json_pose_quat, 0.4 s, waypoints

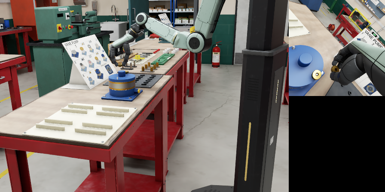R 621 96 150, 6 2 -100, 79 61 6, 20, tips 20 35 148, 31 74 149, 8 76 150, -13 51 67. Base. Camera -507 1352 490, 58 -76 -30, -80 -60 -2
{"arm": {"position": [0.621, 0.096, 0.150], "rotation": [0.021, 0.439, 0.898, 0.021], "gripper": 0.020, "thumb": [0.020, 0.035, 0.148], "index": [0.031, 0.074, 0.149], "middle": [0.008, 0.076, 0.150], "ring": [-0.013, 0.051, 0.067]}, "base": [0.000, 0.000, 0.000]}

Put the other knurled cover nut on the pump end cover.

{"arm": {"position": [0.557, 0.182, 0.167], "rotation": [0.008, 0.288, 0.957, 0.023], "gripper": 0.007, "thumb": [0.022, 0.054, 0.143], "index": [0.030, 0.065, 0.147], "middle": [0.008, 0.066, 0.146], "ring": [-0.013, 0.051, 0.068]}}
